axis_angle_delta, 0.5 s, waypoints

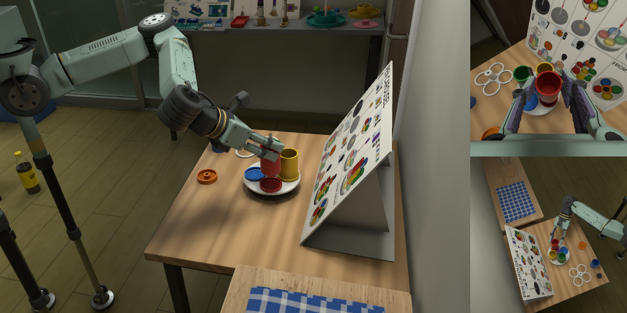R 818 -100 154, 67 40 -63, 52 -86 0, 46. Camera 822 -896 662, -8 83 -56, 100 5 -7

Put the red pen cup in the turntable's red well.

position: 0.0 0.0 -4.4; rotation: -0.46 0.87 -0.14 0.5; gripper: 3.7
